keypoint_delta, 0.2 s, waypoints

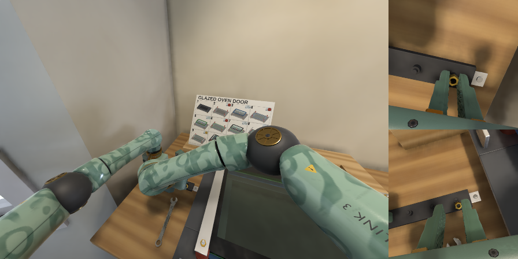R -51 443 364, 28 75 60, 92 -2 -40, 24. L -179 513 452, 0 100 0, -94 0 33, 12. Base. Head 0 30. Camera 534, 0 50 87, 100 0 0

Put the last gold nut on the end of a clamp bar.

R503538501499499500499499500 L500500500504500499496500502 B500500500
